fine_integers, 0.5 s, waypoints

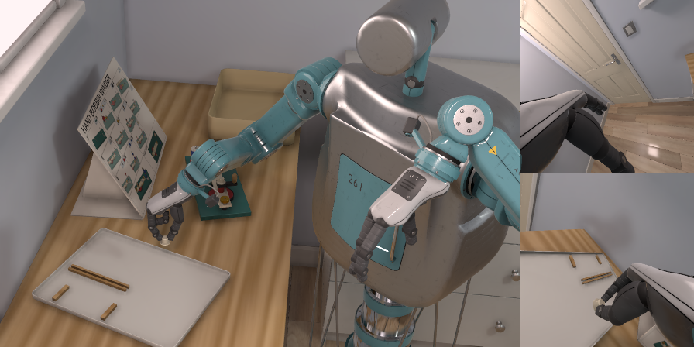R 392 -363 123, 1 1 -100, 81 -58 0, 2, tips 15 35 124, 16 58 125, 6 45 63. L 426 267 504, 0 0 -100, -100 0 0, 96, tips 15 12 123, 21 -106 124, 4 -106 125. Base. Camera 1133 766 1188, -56 -62 -55, -76 65 5
39215,-36317,12264,-27934,-14322,-109,174,1540,3488,12396,1580,5844,12484,625,4480,6308,42562,26653,50364,22196,-22201,15,9600,1516,1199,12309,2119,-10567,12424,408,-10620,12530,0,0,0

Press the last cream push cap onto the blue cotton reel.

32139,-46599,12850,-28585,-12993,25,4,1646,4844,11973,1772,4475,12017,620,4480,6294,42570,26651,50366,22205,-22205,4,9600,1516,1199,12309,2119,-10567,12424,408,-10620,12530,0,1,1
